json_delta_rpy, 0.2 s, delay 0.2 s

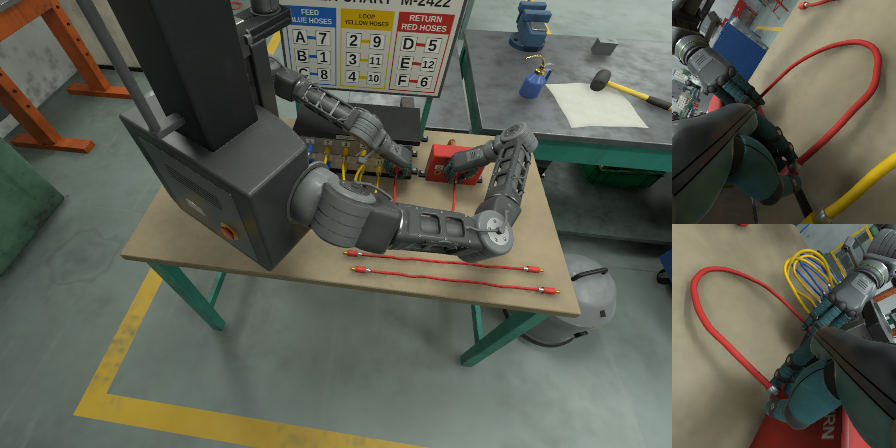R 561 -331 877, 23 17 -96, -58 81 1, 12, tips 20 32 124, 27 59 127, 7 60 128, -10 43 56. L 472 -162 873, 29 10 -95, -35 94 -1, 12, tips 20 -34 124, 27 -60 126, 8 -61 127, -10 -43 56. Base. Camera -258 -449 1652, 47 34 -82, 59 -81 0

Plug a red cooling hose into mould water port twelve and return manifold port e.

{"right": {"grip": 0.38, "thumb": {"thumb_x": -2.6, "thumb_y": -2.1, "thumb_z": 0.6}, "index": {"index_x": -1.6, "index_y": 4.4, "index_z": -1.1}, "middle": {"middle_x": -0.5, "middle_y": 1.7, "middle_z": -0.7}, "ring": {"ring_x": 0.0, "ring_y": -0.8, "ring_z": 3.8}}, "left": {"position": {"x": 0.3, "y": -0.1, "z": 0.4}, "grip": 0.34, "thumb": {"thumb_x": -2.7, "thumb_y": 2.3, "thumb_z": 0.4}, "index": {"index_x": -3.1, "index_y": -3.7, "index_z": -0.6}, "middle": {"middle_x": -0.5, "middle_y": -2.7, "middle_z": -0.5}, "ring": {"ring_x": 0.0, "ring_y": 2.3, "ring_z": 5.3}}, "base": {"forward": -0.2, "left": -0.1, "turn_left": -0.1}}
